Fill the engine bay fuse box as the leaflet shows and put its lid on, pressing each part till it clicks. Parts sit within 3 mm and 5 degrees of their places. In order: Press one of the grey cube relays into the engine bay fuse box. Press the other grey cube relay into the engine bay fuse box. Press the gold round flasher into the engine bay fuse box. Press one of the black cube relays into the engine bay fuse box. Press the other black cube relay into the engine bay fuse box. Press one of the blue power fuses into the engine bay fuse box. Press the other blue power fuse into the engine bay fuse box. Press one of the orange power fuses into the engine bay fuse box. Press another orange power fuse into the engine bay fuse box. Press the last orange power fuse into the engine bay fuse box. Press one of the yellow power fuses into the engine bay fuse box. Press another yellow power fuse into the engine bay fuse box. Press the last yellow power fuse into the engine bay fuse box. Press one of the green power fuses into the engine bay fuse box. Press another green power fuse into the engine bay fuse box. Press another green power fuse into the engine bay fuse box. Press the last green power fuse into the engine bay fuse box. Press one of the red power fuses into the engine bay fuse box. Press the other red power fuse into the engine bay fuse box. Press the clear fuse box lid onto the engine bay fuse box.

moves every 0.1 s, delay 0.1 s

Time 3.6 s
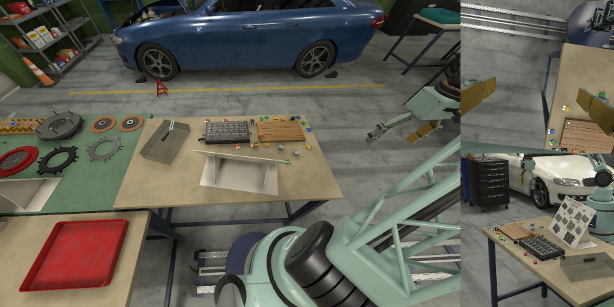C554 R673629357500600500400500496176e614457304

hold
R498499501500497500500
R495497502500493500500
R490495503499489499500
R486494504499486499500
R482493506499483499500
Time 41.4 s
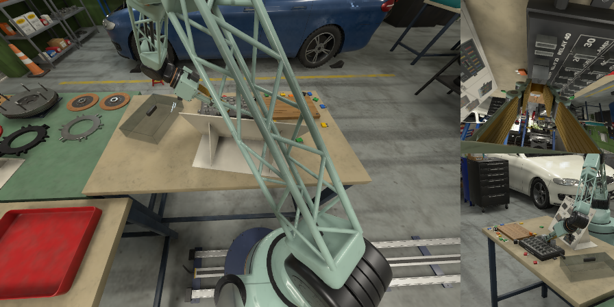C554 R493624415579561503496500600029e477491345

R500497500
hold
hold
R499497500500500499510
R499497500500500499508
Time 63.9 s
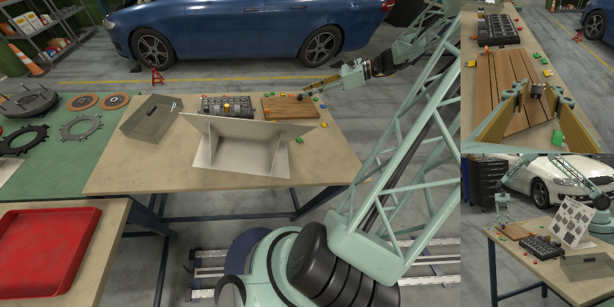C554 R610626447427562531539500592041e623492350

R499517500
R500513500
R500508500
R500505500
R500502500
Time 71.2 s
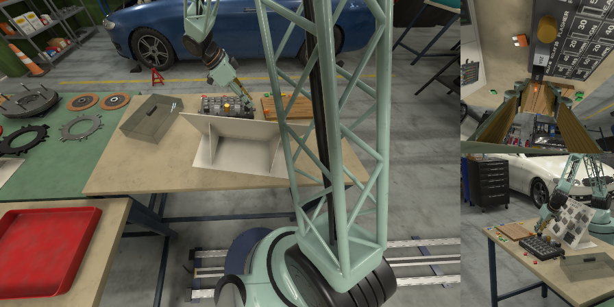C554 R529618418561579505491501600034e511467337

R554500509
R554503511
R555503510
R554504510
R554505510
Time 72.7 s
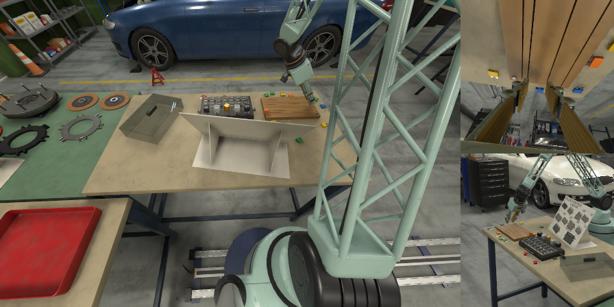C554 R615626433561579504493501600042e559471351

R547510509501496499500
R540509508501496499500
R529509505501496499500
R519508504501495499500
R509504502
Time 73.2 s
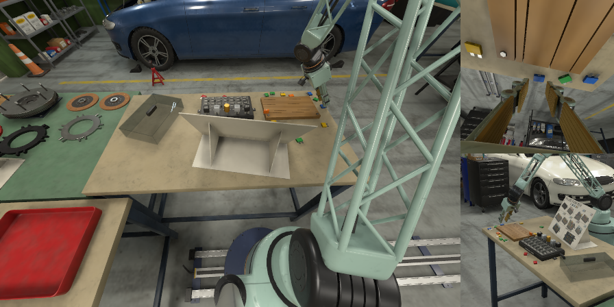C554 R633631436560580507487501599042e570475354

hold
R500500500
hold
R500501500
R501506501500502499500
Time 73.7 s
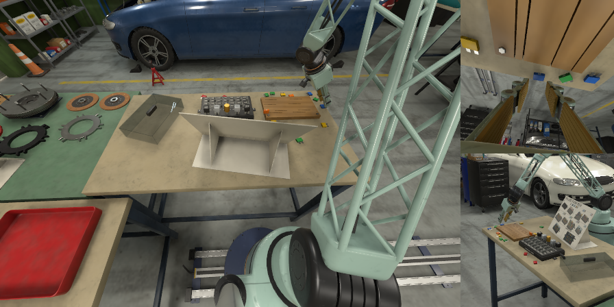C554 R634632437561579509485500599042e570475354

R501511501500503499500
R500513502500503500500
R500511500
R500508500
R500505500
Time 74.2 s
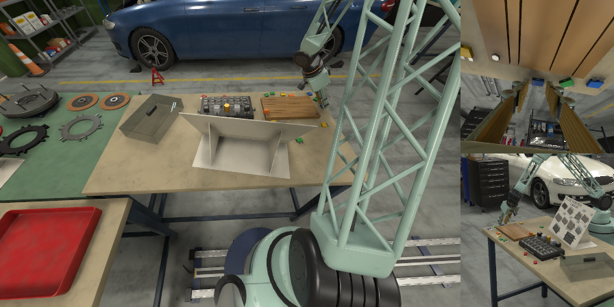C554 R635637437561579506489500599042e570479358

R500502500
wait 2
R500501500500500500490
R500501500500500500490
R500501500500500500490
R500501500500500500484
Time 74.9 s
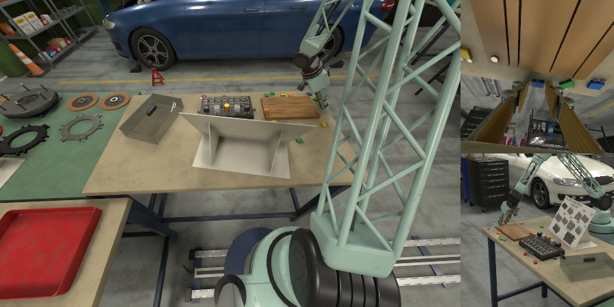C554 R634637437561579507489500599032e570479358

hold
hold
hold
hold
R499496500500500502500
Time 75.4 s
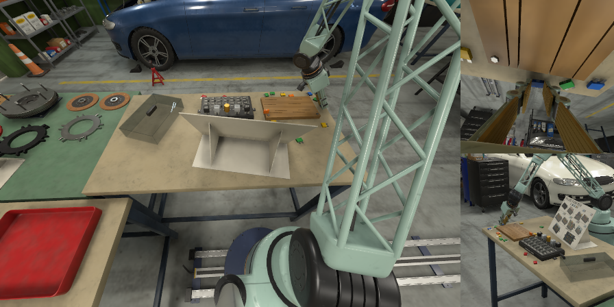C554 R634637437562579507489500599028e570479358

R497489500499500504500
R491483499499500508500
R483483498499501514500
R474484498498501518500
R466484499498501521500
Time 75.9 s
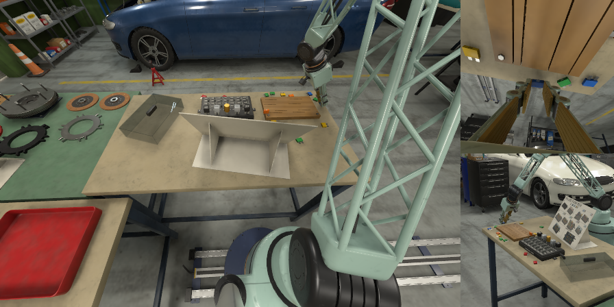C554 R629631436551586505490500599028e572472350

R460485499498500521500
R456485499499500522500
R451486498498501523500
R448486497498501523500
R446488497498501523500
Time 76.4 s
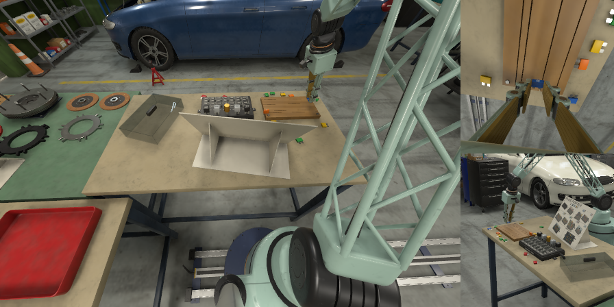C554 R606623436519598503491499600028e572466342

R445489497498501522500
R444490497498500523500
R443491497498500523500
R444492497498501523500
R443493497498501523500
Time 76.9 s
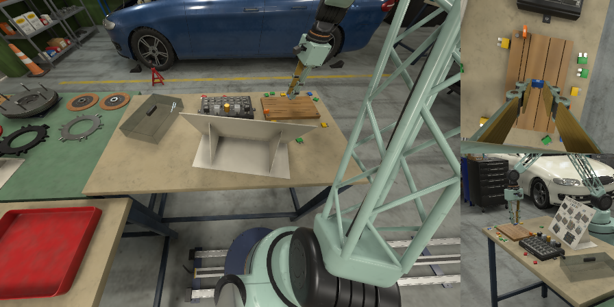C554 R577618434484599500493499600028e571464340

R444495497498500523500
R446497497498500524500
R450499497498501524500
R454500497498501524500
R458502498498501523500
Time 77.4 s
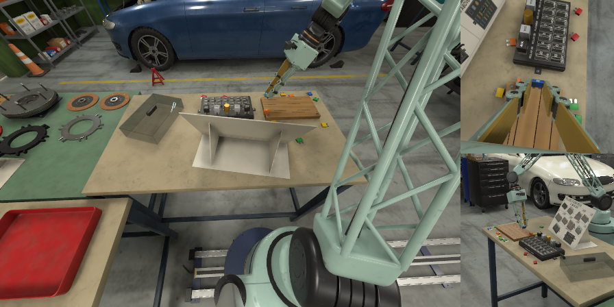C554 R549615432451587497494499600028e573468345

R463504498498501523500
R469506498499501521500
R477507499499501519500
R486508499499501515500
R494512500
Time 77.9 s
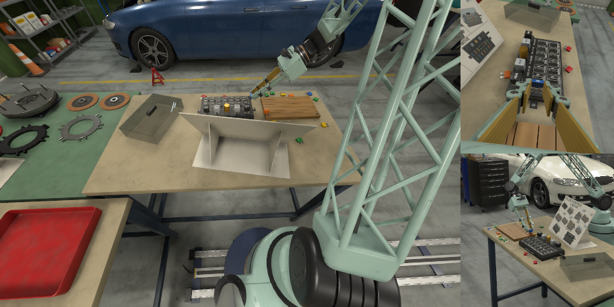C554 R533618432425566497495500600028e578478356

R498511499500500504500
R499506499
hold
hold
R499503500
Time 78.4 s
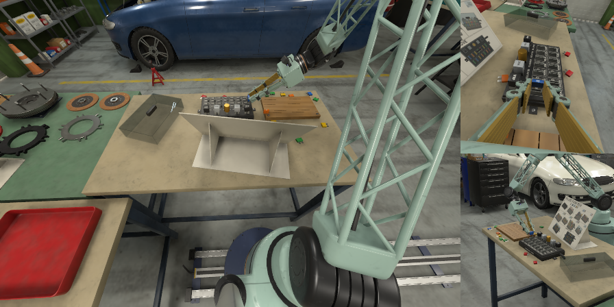C554 R532621431421562497496500600028e580481358

R499506500
R500508500
R500508500
R500508500
R500510500500500499500
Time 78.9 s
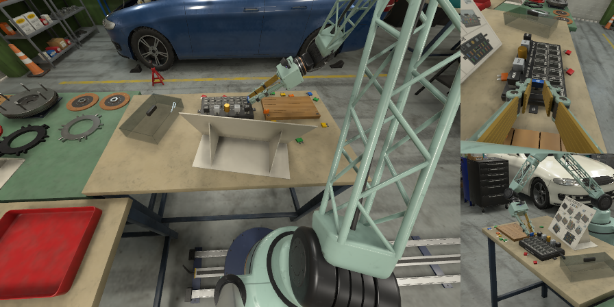C554 R532624432421561497496500600028e580483360

R500511499
R500512499
R500510500
hold
hold
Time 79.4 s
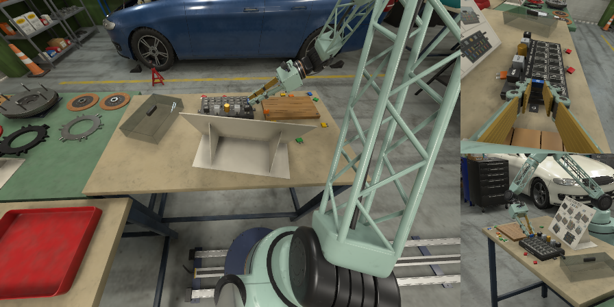C554 R532627432420560497496500600028e581485362

R499503500
R499498500
hold
R500498500
hold
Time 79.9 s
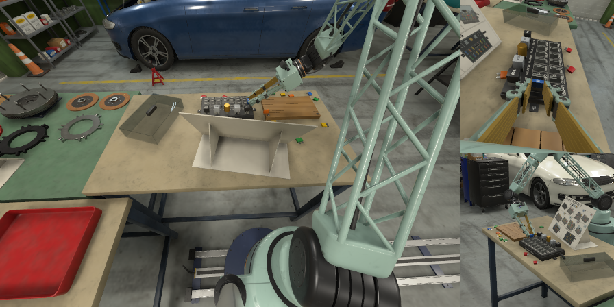C554 R532626431422563497496500600028e579483360

hold
R501498500500500501510
R501498500500500500507
hold
hold
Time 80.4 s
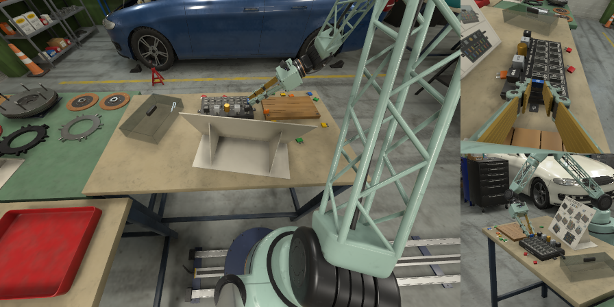C554 R532626431422562497496500600033e580483360

hold
hold
R500495500
R502485501
R513482505500499500500
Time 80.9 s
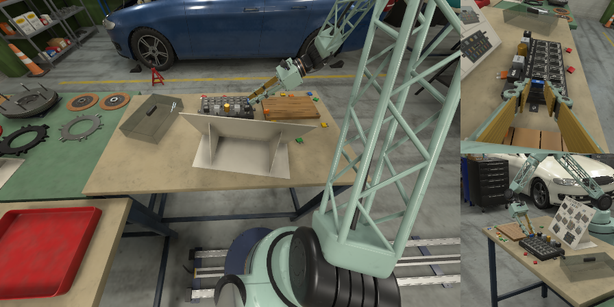C554 R532624431422562497496500600035e580481359

R529488511
R541496516499498501507
R547499518
R548502519500499501500
R548504518
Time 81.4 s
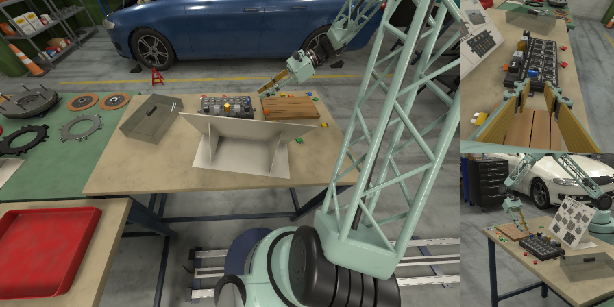C554 R550619438422562495493501600042e591487361

R548504519500499500500
R548505519500499500500
R548506519
R547506519501500501500
R548506519501499500500
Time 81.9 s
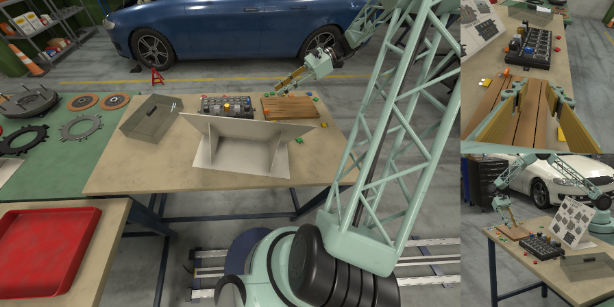C554 R576621448422562493492501600042e605500367

R548507519
R547508519
R548509519500500501500
R548509519
R548510519501500501500
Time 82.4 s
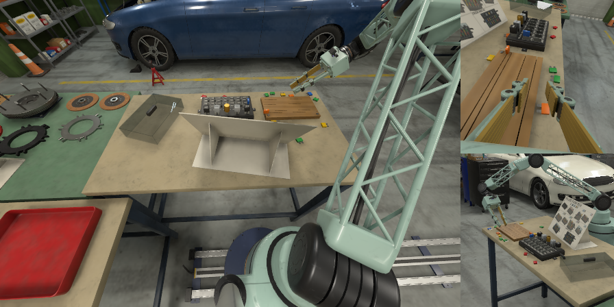C554 R601624458422562491489501599042e620519373

R547510518501500500500
R546512518501499501500
R541512516
R535513514500500501500
R525510511
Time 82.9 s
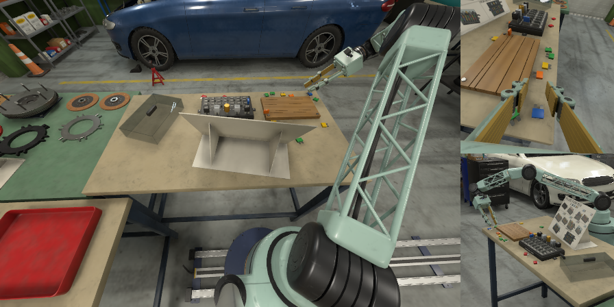C554 R625629467422562489487501599042e632546379

R517509508501500501500
R509505503
hold
hold
hold
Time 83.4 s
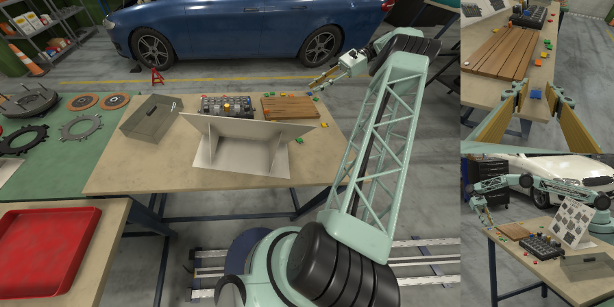C554 R632632469422562490487500599042e636555380

hold
R500507500
R500512500
R500514500
R500511500500501500500
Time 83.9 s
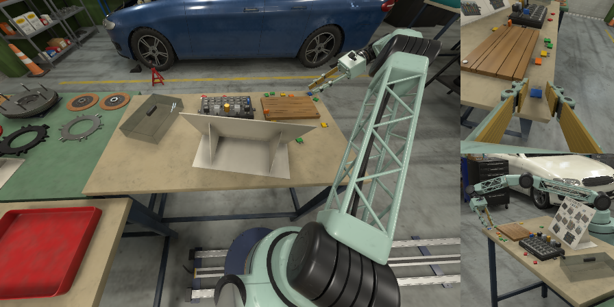C554 R631635469422562490487500599042e636557381

R500507501
R500504500
hold
R500501500
hold
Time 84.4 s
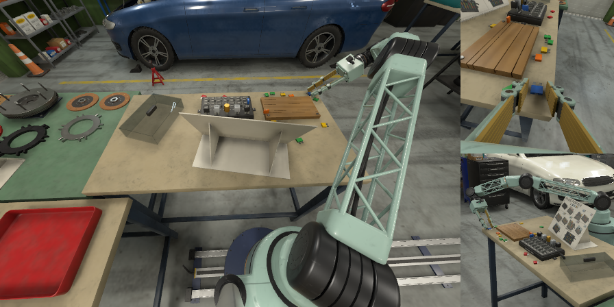C554 R631638469422562490488500599042e636557381

R500501500500500500490
R500501500500500500490
R500501500500500500490
R500501500500500500490
R500501501500500500487
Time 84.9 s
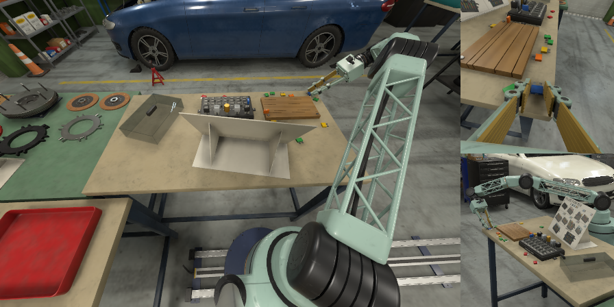C554 R632638469422561490488500599032e636557381

hold
hold
hold
R499499500500500499500
R497493499500500497500
R494486499500500495500
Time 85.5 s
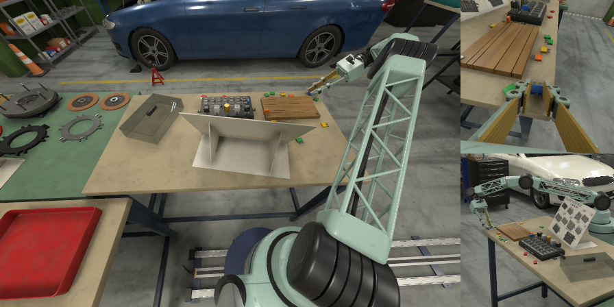C554 R631638469422562490488500599028e636555380

R488484498501500491500
R483487496501500487500
R477487494501500484500
R473487494501500483500
R468486493501500482500
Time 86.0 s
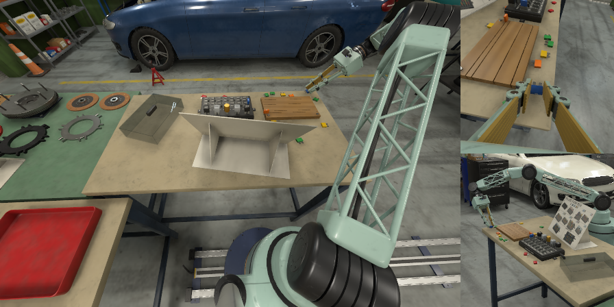C554 R622631468433574492489501599028e622527376

R463486492501500482500
R458485490501500482500
R454486490501500482500
R452487489501500482500
R450488489501500482500
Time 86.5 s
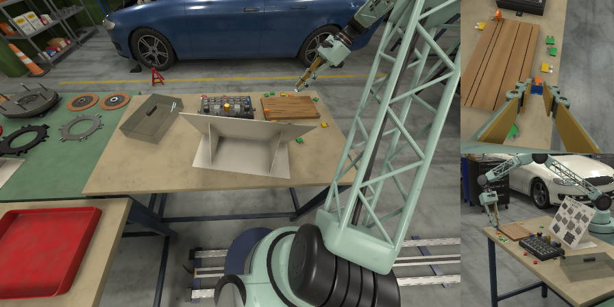C554 R601624463457590495490501600028e596495367

R450489489501500483500
R450489489500500484500
R450491489500500485500
R449492489500500486500
R449492489501500486500
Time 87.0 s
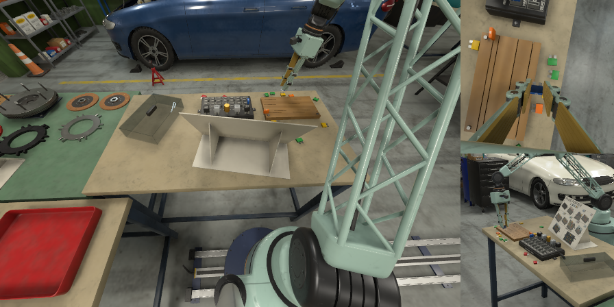C554 R575619457485599497492502600028e568477357

R449493489501501486500
R449494489501501485500
R449496489500500485500
R449496489500500485500
R450497489500501485500
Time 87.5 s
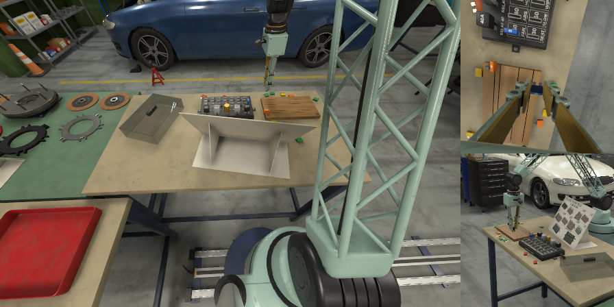C554 R548616451511599500493501600028e542471350

R449498489501501484500
R450500489501501482500
R452501489501501481500
R458503491501500481500
R463506492501500482500
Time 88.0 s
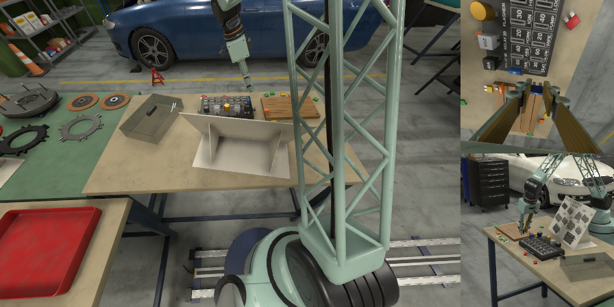C554 R522615446541591502495500600028e516476350

R472507494501501484500
R480507495500501486500
R489510497500501491500
R496513499500500495500
R500511500
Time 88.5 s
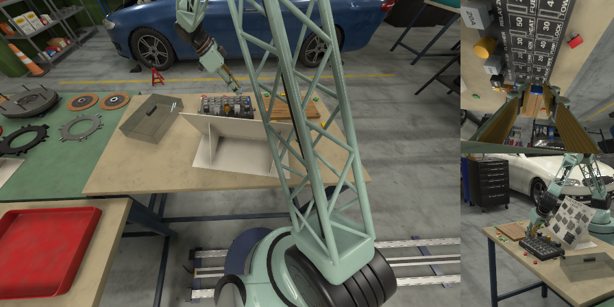C554 R510619443561579502496500600028e500485354

hold
hold
R501503500
R501506500
R500507500
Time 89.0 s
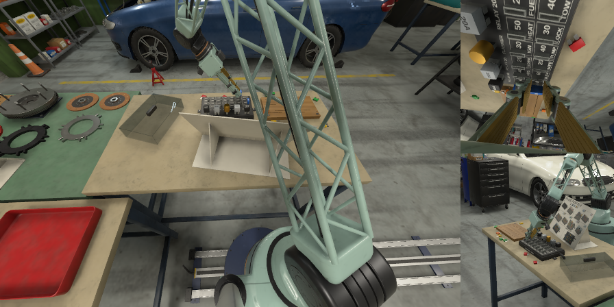C554 R510622443562579503496500600028e500486355

R500507500
R500508500
R500510500
R500512499
R500512499
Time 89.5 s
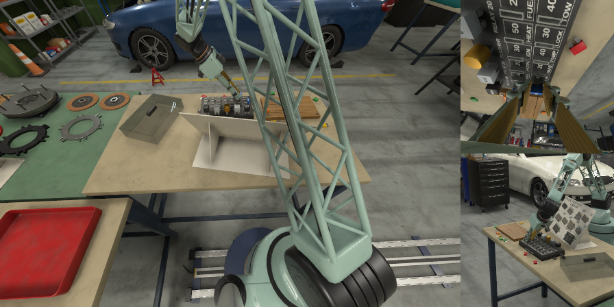C554 R510625443563578503496500600028e499488357

R501511499
hold
R501507500
hold
hold
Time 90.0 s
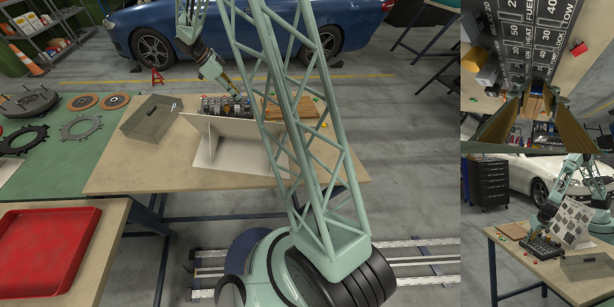C554 R510626443563578503496500600028e498489357

R500503500
R500498500
hold
R500498499
hold
hold
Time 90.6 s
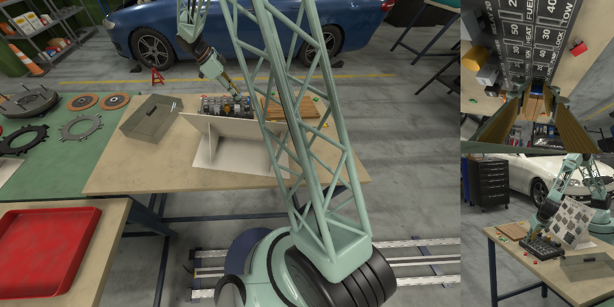C554 R510626443561579503496500600028e499487356

R500498500499501500510
R500498500499501500507
hold
hold
R500495500
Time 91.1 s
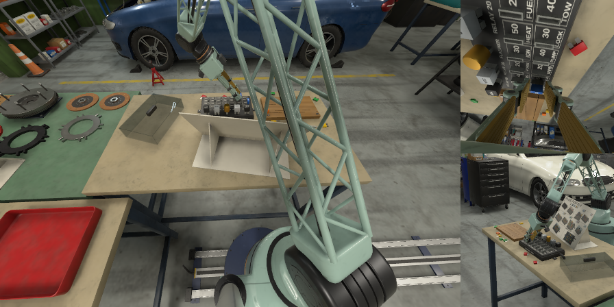C554 R510625443561579502496500600035e500488356

R501485500500501500500
R505478501501505501500
R512479503502511502500
R520484505502515503500
R527487507502517503500
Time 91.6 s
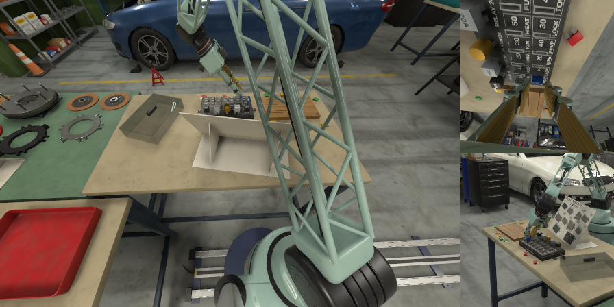C554 R514617444560580497507498600035e505485356

R532488508502518503500
R535491510502519503500
R540493511502518503500
R543496511502518503500
R545498511503518502500
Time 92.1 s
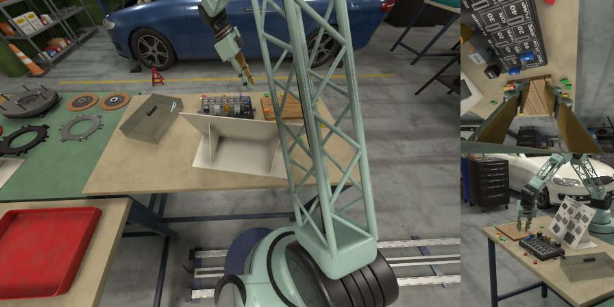C554 R532612449551584482539496592035e520487363

R547501513503518502500
R548504513503517502500
R550506513503517503500
R549507513503517503500
R548509513503518503500
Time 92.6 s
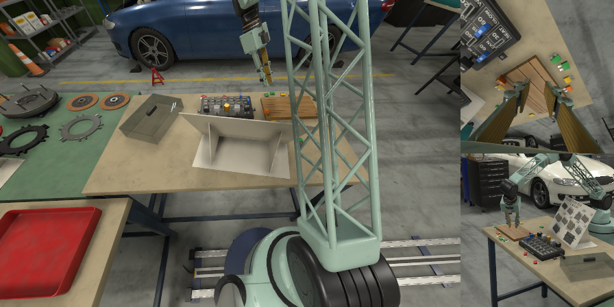C554 R557613455538588472567495574035e540493372

R547511513503518503500
R546513512503517502500
R543516511503517502500
R540517510503517502500
R537518510503517503500
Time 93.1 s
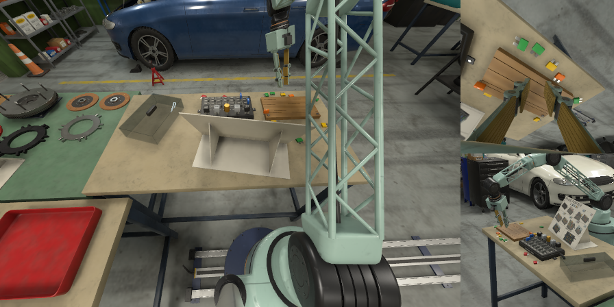C554 R581620461522591465588496547035e559504381

R533519510504517503500
R527519508504516502500
R520517505503514502500
R513515504502511502500
R509511502502508501500
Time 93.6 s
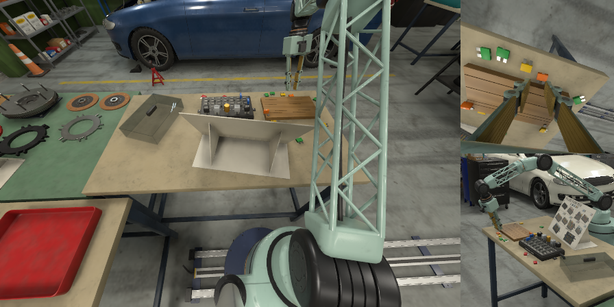C554 R595629465507593465598500520035e573513385

R504507501502504501500
hold
hold
hold
R500506500
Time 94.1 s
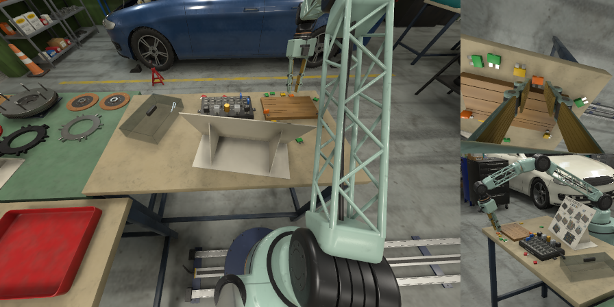C554 R597632466504594466599501514035e575513385

R500512500500501500500
R500514500
R500511500
R500507500
R500504500
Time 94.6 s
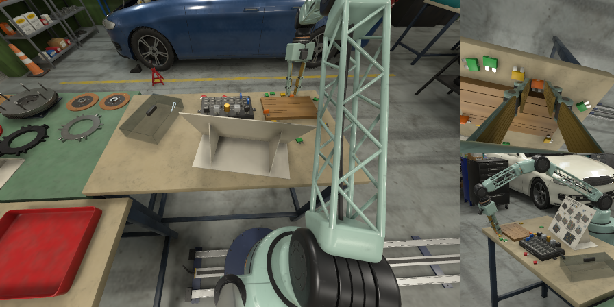C554 R597637466504594466599501513035e575515386

R500502500
hold
hold
R500501500500500500488
hold
hold
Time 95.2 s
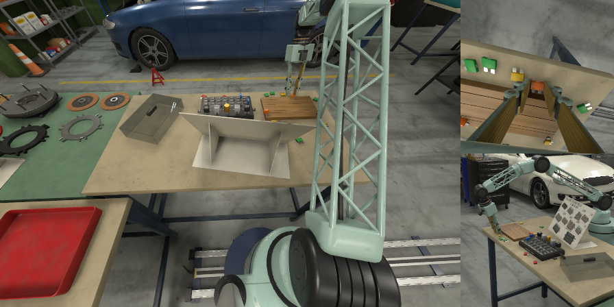C554 R597638466504594466599500513035e575515386

hold
hold
hold
R500494500500500500494
R500482500
R496473499502497502500
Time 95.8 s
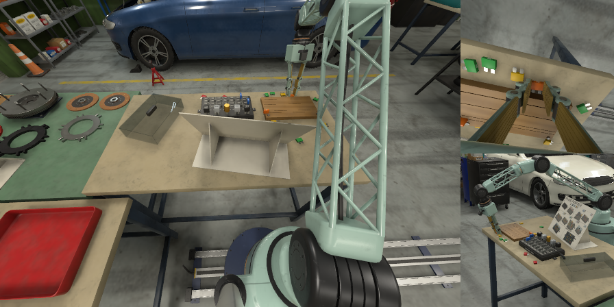C554 R597636466504594466599501513028e575514385

R490473498504493505500
R484477496506489508500
R478480495508487510500
R473480494509487511500
R469481492509487511500
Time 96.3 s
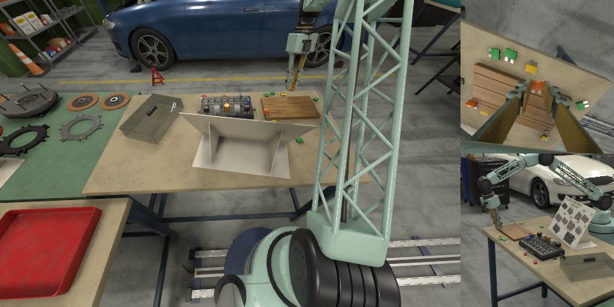C554 R589624464499597476595509531028e573497374

R465482491508486511500
R462484491508486512500
R459486491508487512500
R457487490508487512500
R455488489508486512500
